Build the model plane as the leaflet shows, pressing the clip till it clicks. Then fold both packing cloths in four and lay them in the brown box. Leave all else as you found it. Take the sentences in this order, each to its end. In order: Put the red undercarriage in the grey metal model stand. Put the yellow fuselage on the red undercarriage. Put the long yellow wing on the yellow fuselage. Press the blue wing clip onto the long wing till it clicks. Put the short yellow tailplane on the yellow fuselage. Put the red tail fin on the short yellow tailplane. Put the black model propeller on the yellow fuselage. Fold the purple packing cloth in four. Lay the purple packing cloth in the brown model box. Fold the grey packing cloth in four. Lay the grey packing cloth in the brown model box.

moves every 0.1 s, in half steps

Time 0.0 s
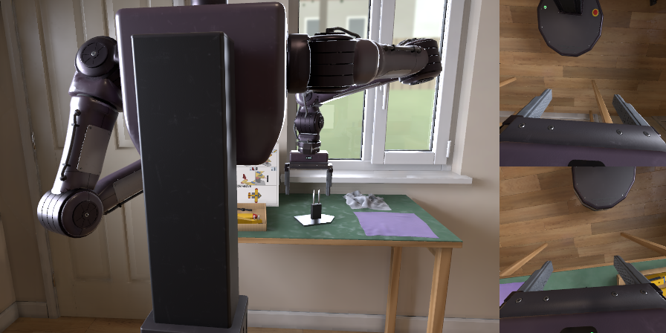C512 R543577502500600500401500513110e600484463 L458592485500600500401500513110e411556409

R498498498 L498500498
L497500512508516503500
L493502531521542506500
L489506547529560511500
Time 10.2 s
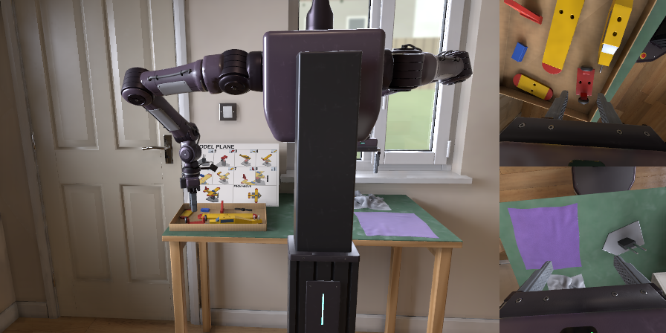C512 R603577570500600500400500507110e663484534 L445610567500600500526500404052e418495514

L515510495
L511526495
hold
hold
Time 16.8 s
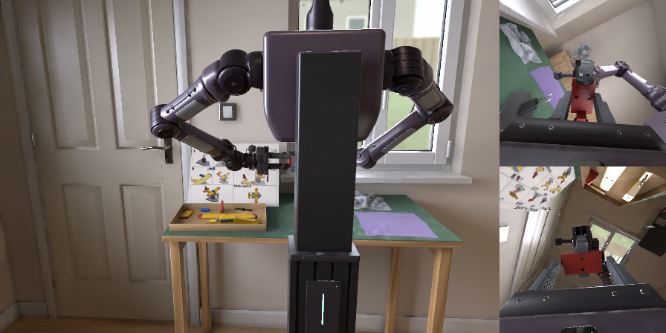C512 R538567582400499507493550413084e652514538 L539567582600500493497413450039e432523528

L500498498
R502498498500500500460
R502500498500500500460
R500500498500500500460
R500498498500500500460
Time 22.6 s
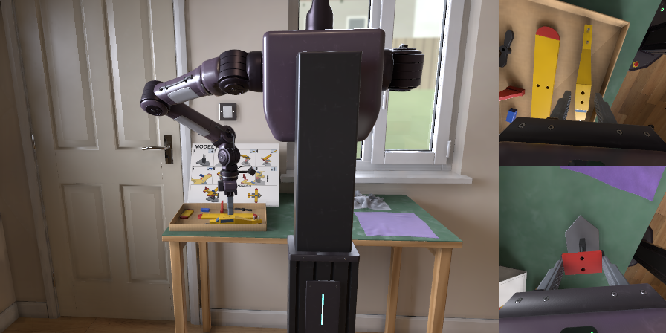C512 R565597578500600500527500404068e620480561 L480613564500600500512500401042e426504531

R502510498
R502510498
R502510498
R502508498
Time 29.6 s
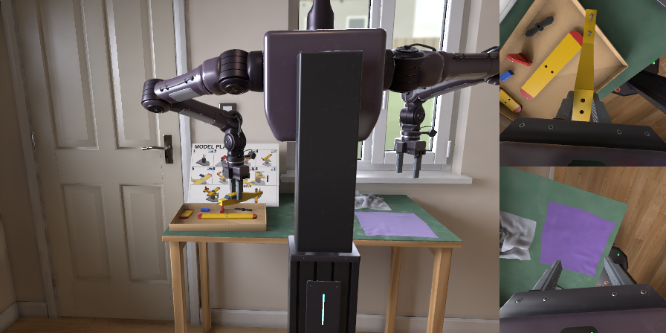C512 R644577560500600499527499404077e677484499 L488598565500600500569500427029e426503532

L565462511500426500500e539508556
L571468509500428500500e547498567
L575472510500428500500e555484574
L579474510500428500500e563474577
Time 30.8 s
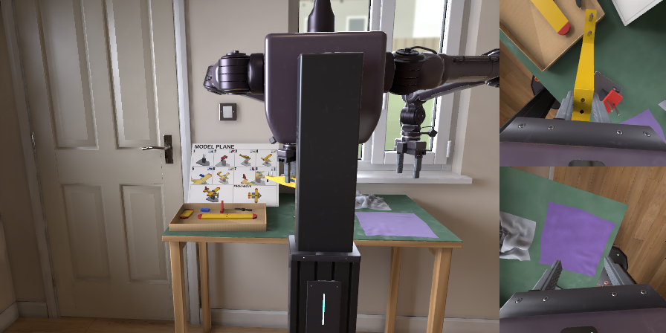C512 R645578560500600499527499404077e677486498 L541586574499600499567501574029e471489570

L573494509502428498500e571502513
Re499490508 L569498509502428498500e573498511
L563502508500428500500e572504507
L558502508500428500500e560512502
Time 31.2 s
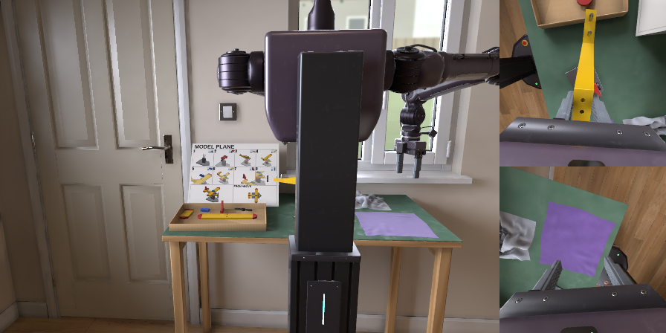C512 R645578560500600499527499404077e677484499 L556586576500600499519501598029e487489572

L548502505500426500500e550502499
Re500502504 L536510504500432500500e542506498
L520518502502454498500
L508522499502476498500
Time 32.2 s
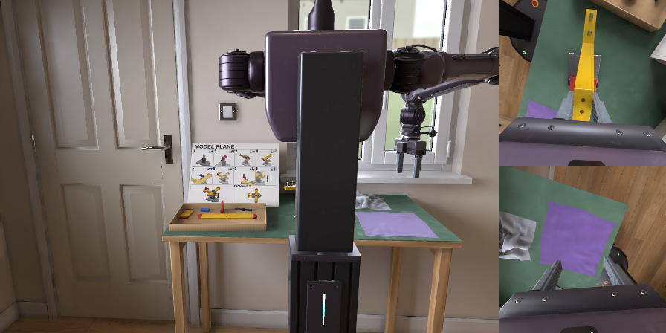C512 R645578560500600499527499404077e677484499 L564591577500600500474500597029e496493572

L494498499
hold
hold
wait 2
L500502498500498498500
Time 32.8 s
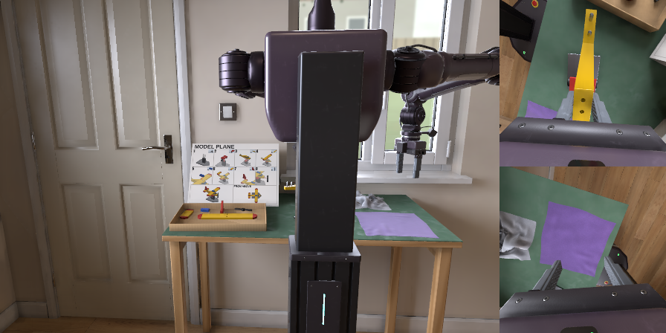C512 R645578560500600499527499404077e677484499 L563591577500600500474500597029e496493572

L500506498
L498508498500498500500
L498508498
L498510498
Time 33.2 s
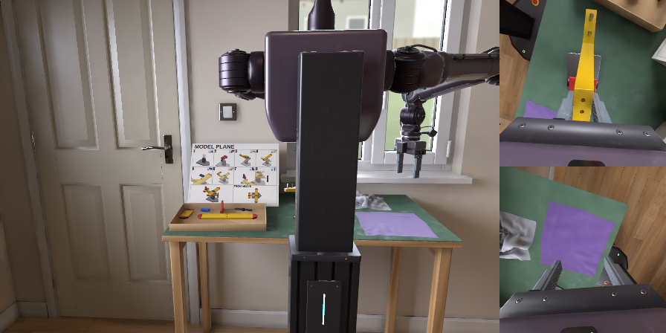C512 R645578560500600499527499404077e677484499 L564593578500600500473500596029e496495572

L498510498
L500510498
L498508498
L498508498
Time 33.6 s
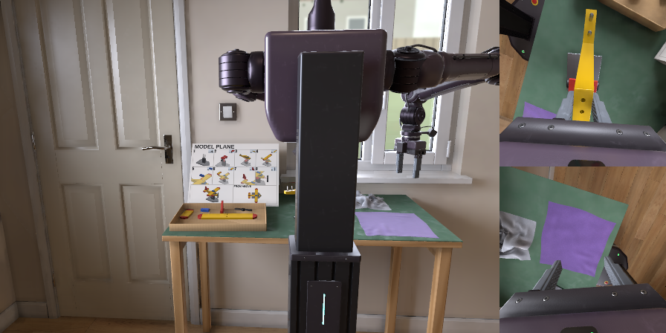C512 R645577560500600499527499404077e677484499 L564595577500600499473500596029e497496571

L498510498
L498510498
L498510498
L498510498
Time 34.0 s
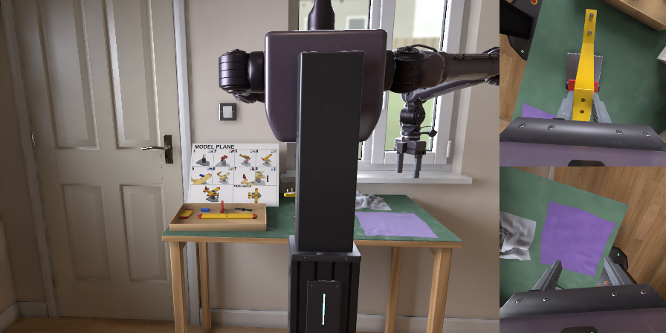C512 R645578560500600499527499404077e677484499 L564598577500600499473500596029e497498571

L498510498
L498508498
L498508498
L500508498
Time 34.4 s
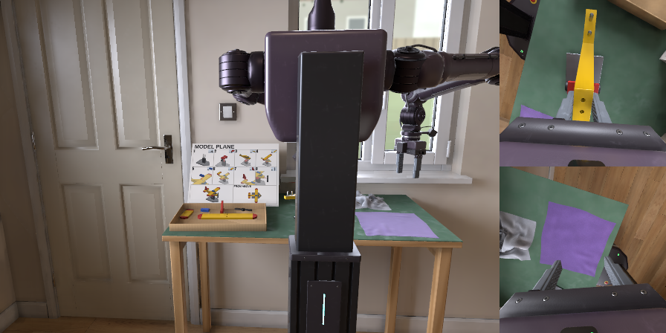C512 R645578560500600499527499404077e677484499 L564600577500600500473500596029e497499571

L500510498
L498510498
L498510498
L498510500
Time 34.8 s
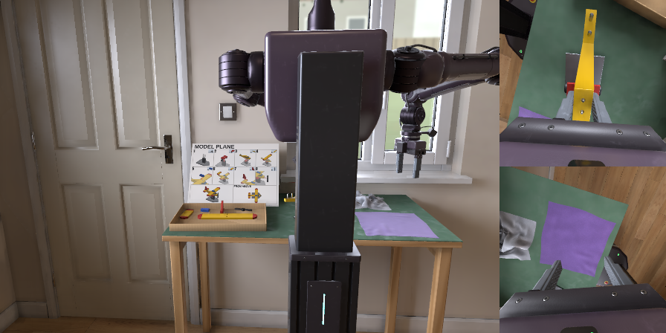C512 R645577560500600499527499404077e677484499 L564603577500600500473500596029e498500571

L498510498
L500508498
L500506498
L498498498
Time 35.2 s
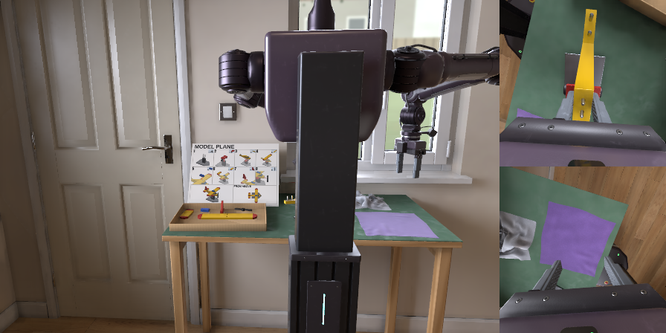C512 R645577560500600499527499404077e677484499 L564605577500600500473500596029e498502570

hold
hold
hold
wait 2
L498498500500500500510
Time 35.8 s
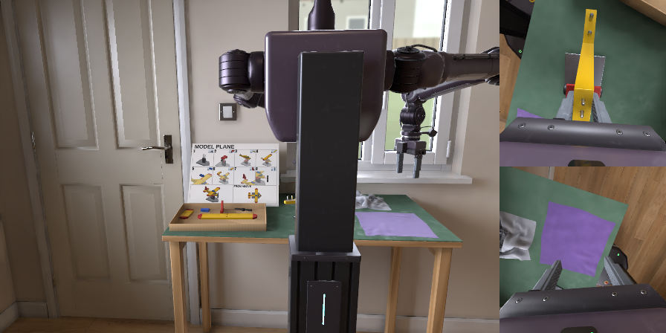C512 R645578560500600499527499404077e677484499 L564605577500600499473501596029e498502570

L500498500500500500509
hold
hold
hold
hold
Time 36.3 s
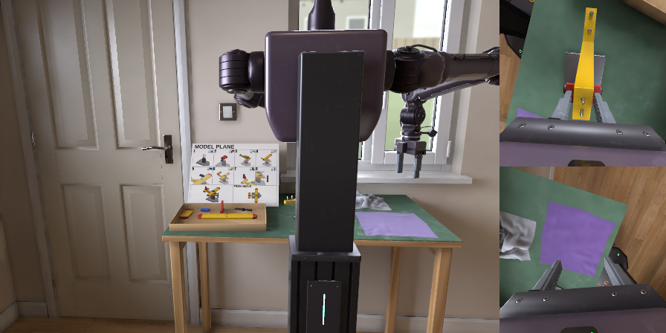C512 R645578560500600499527499404077e677484499 L564605577500600499473501596038e498502570

hold
hold
L496476498
L490454497
L460450502500506500500
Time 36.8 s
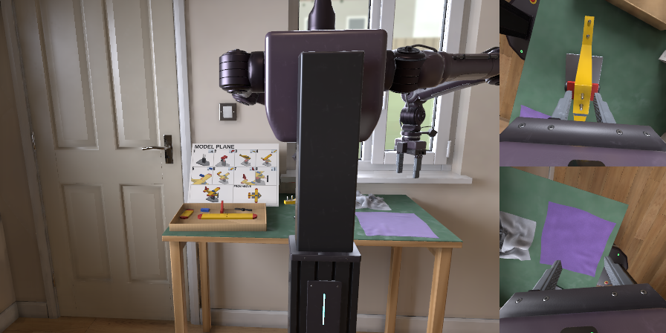C512 R645578560500600499527499404077e677484499 L563598577500600500473500596038e496499571

L421462506500512500519
L391480509500514500500
L376496512500512500500e395478489
L372506511500510500500e397478482
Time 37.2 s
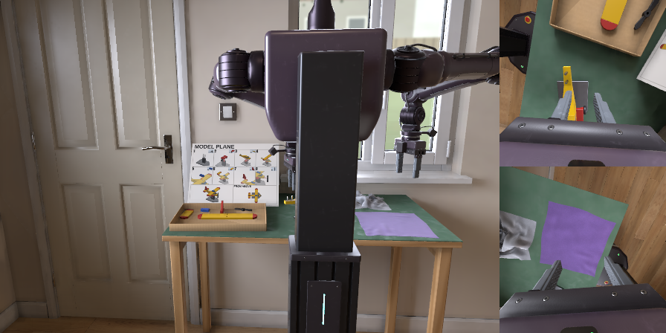C512 R644577560500600499527499404077e677484499 L538595580500600500483500598045e476493570

L374508511500510500500e402480474
L376512510498510500500
L376514512500510500500
L372518511500510500500
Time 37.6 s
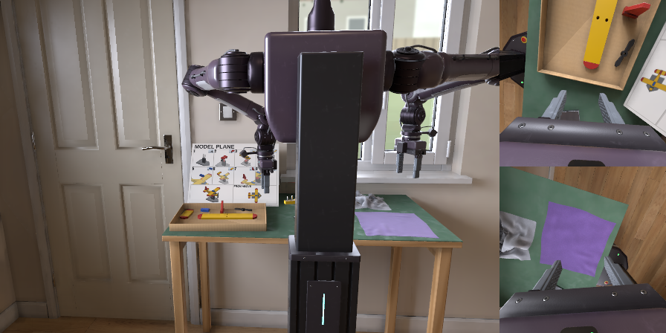C512 R645577560500600499527499404077e677485498 L515598583500600500489500599057e454490563

L374520511500510500500e425494450
L376524512500510500500e437496451
L380528510500510500500e441510448
L395534507500510500500e454516455
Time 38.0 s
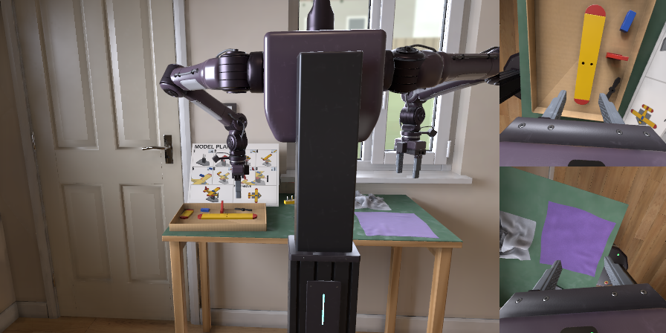C512 R644578560500600499527499404077e677484498 L485604586501600499498501600057e438490551

L417538508502510500500e477516474
L449540505502508502500
L478540502
L494524499
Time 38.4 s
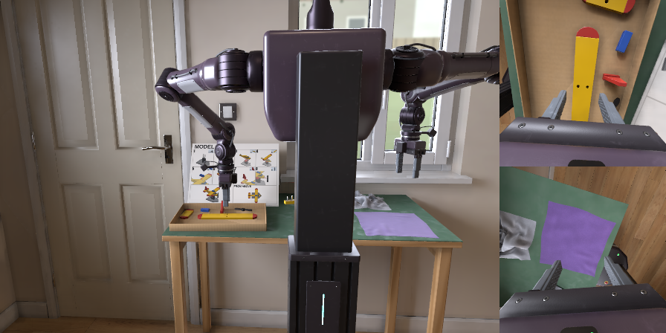C512 R644577560500600499527499404077e677484499 L475613587500600499503501600057e435494547

L498506498500500500500
L500498498
hold
hold
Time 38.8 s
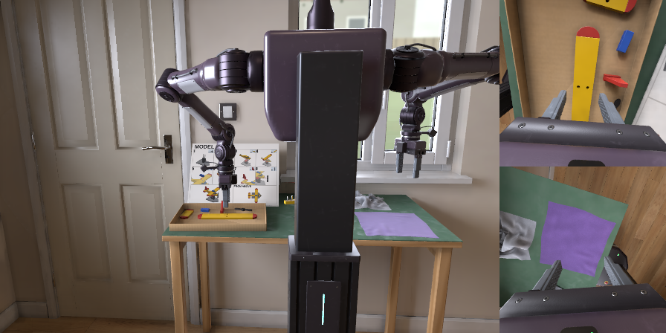C512 R644577560500600499527499404077e677484499 L475613587500600499503501600057e435494547

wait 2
L502500498
hold
L500498498
hold
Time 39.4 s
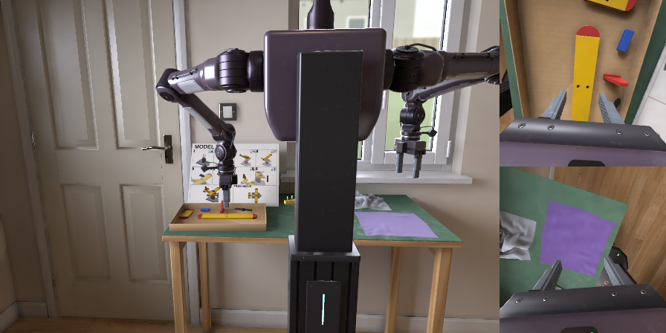C512 R644577560500600499527499404077e677484499 L475613587500600499503501600057e435494547

hold
L498516498e504516502
L498534498e508532503
L500544498
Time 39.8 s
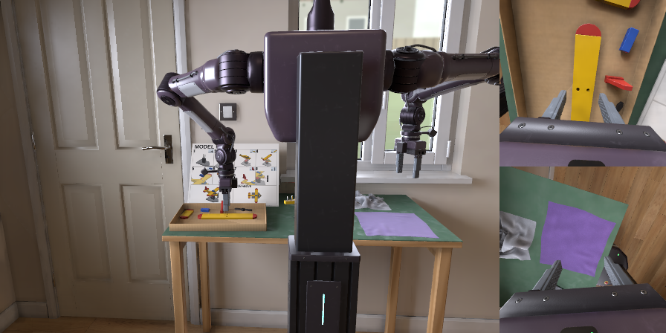C512 R644577560500600499527500404077e677484498 L475618587500600499503501600057e436498547

L500546500
L500540498
L500526498
L498512498
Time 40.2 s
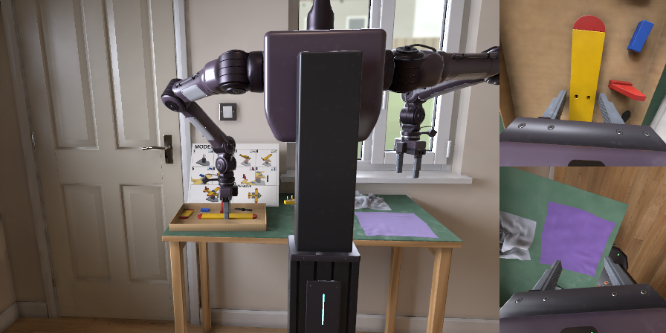C512 R644577560500600499527499404077e677484498 L475626587500600499503501600057e439502549

hold
hold
L500500498502500500460
L500500498502500500460
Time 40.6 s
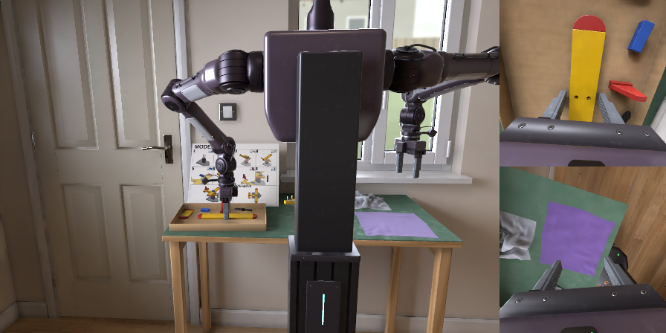C512 R644577560500600499527499404077e677484498 L475626587500600500503500600057e439503549

L500500498500500500460
hold
hold
hold
hold
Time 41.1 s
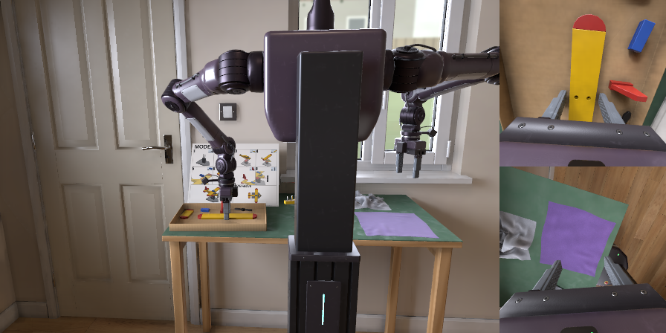C512 R644577560500600499527499404077e677484498 L476626587500600500503500600057e439503549

hold
L498498498500500500460
L498498498500500500490
L498500498500500500490
L500500498500500500490
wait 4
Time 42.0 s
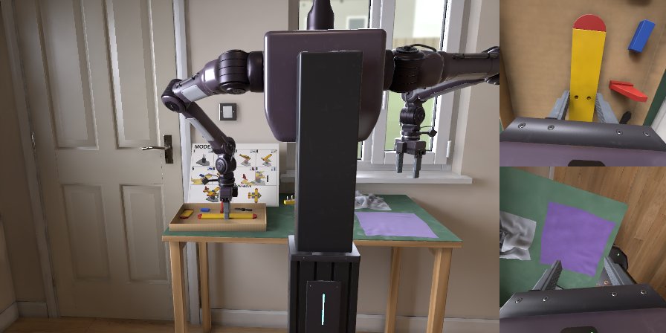C512 R644577560500600499527499404077e677484499 L475626587500600500503500600045e439503549

L500474498
L500448498500502500500
L508420499500512500500
L523404494500522500500e486456495
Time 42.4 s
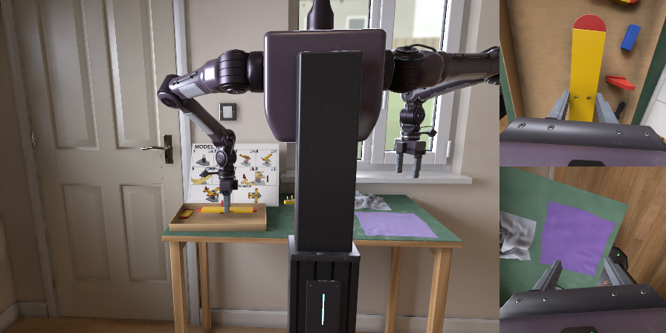C512 R644577560500600499527499404077e677484498 L476616587500600500507500600045e435498547

L553404493500534500500e503458510
L581418490500544500500e523466528
L604434488500546500500e544478545
L614450487498542500500e557482554
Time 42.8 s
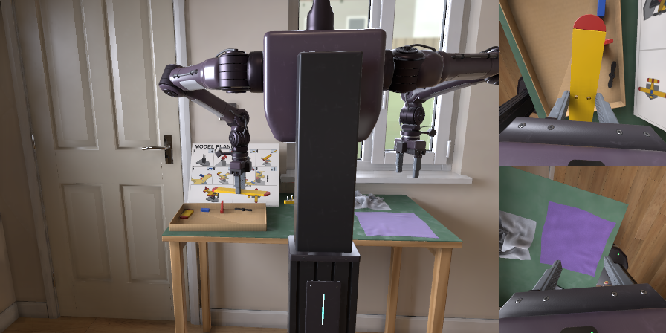C512 R644577560500600499527499404077e677484499 L493598585500600501536499593045e439490551

L618462486498540500500e572488560
L622468486500540500500e583490559
L622474484500538500500e595496556
L624478484500538498500e601496550
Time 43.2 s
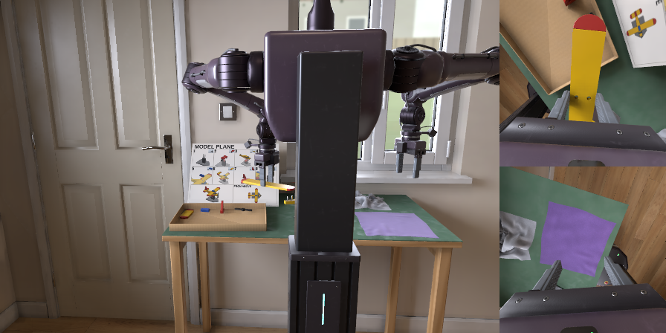C512 R645577560500600499527499404077e677484498 L520591583500600500562500578045e456488564

L624484484500540498500
L622488486500540498500
L618492486500540500500
L614496485500542498500
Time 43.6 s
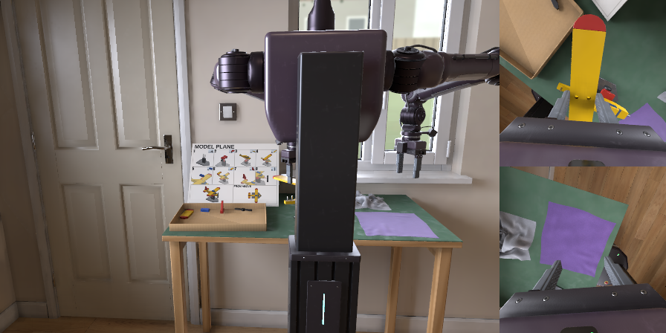C512 R645578560500600499527499404077e677484498 L547588580500600499583501556045e481488571

L596504486500544498500
L575510490502542498500
L545518494502528498500e559504498
L518524498500514500500
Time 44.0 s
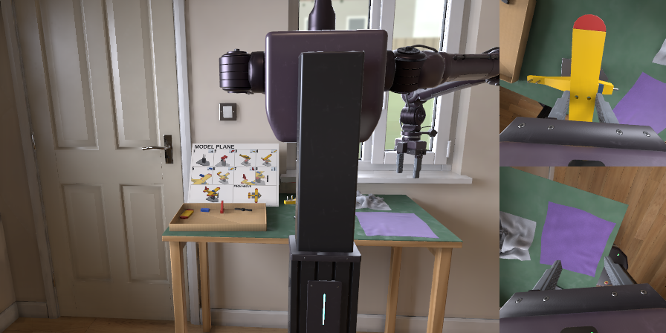C512 R645578560500600499527499404077e677484499 L564590578500600500595500531045e498489572

L502516498
L496506498
hold
hold
